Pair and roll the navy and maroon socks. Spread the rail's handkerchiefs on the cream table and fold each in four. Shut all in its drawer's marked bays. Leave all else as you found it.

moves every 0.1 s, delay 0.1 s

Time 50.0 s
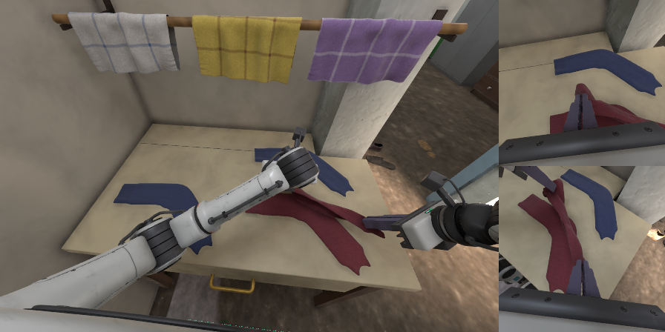C549 R582619304480588542591500542004e638538218 L529619343507582557599500489004e458591281 E506549

R499509498 L501509497
R497511495 L497511495
R494513492 L494513492
R492514490 L492515489
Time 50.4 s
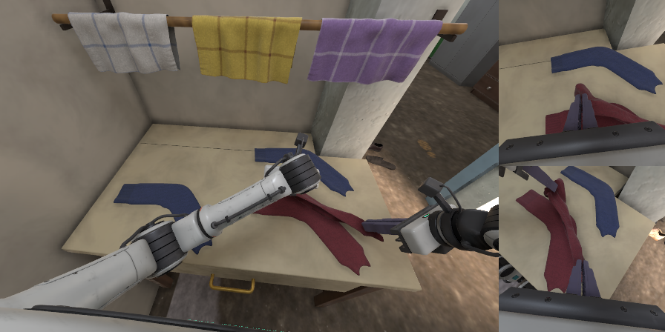C549 R582623303480588542590500543004e638539218 L529623342507582557599500488004e458593279 E506549

R491515488 L491515488
R490513488 L491514488
R491511488 L491511489
R492509489 L491509489
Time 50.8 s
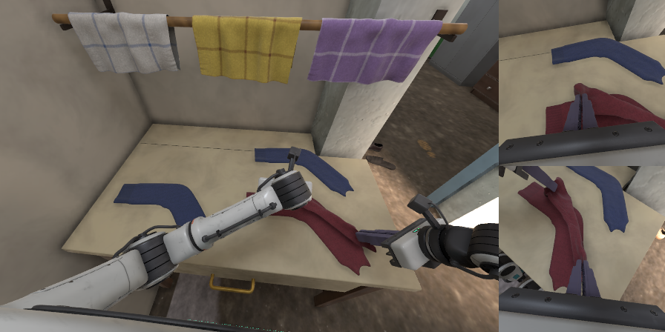C549 R578630298480588542590500543004e638540218 L526629337507582557599499488004e453597275 E506549

R492508489 L491508489e489505496
R492507489 L492507489
R492505490 L493505490
R493504491 L493504490
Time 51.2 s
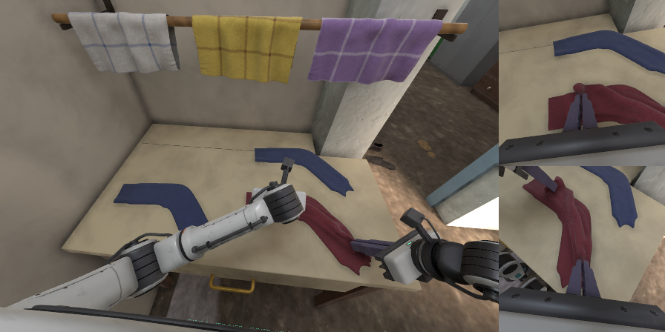C549 R574633293480588542590500543004e638541218 L522633333507582557599499488004e448600273 E506549

R494504491 L493504492
R494503492 L495503493
L497502496
hold
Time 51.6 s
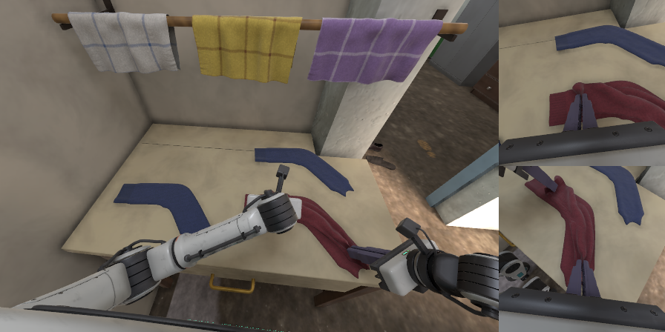C549 R571635289480588542590500543004e638542218 L519634329507582557599499488004e445601270 E506549

hold
R500500500
R500500500500500500510 L499500500500500500510
R500500499500500500504 L498501500500500500504
R500501499500500500511 L497501500500500500514
